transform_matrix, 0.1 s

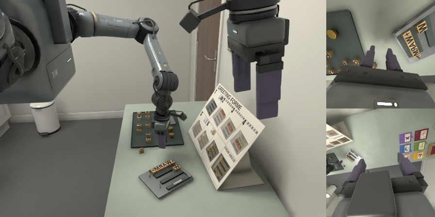R 512 -358 533, 15 -1 -99, -1 -100 1, 94. L 386 179 75, 0 0 -100, -27 -96 0, 34. Base. Camera 348 -714 697, 4 89 -45, 100 -6 -2
right matrix: 0.989 -0.009 0.147 0.512 -0.007 -1.000 -0.011 -0.358 0.147 0.010 -0.989 0.533; gripper: 0.094
left matrix: 0.964 -0.267 0.002 0.386 -0.267 -0.964 0.001 0.179 0.002 -0.001 -1.000 0.075; gripper: 0.034
base: 0.000 0.000 0.000

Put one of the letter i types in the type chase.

right matrix: 0.989 -0.009 0.147 0.512 -0.007 -1.000 -0.013 -0.358 0.147 0.012 -0.989 0.533
left matrix: 0.779 -0.627 0.003 0.366 -0.627 -0.779 0.000 0.226 0.002 -0.002 -1.000 0.075
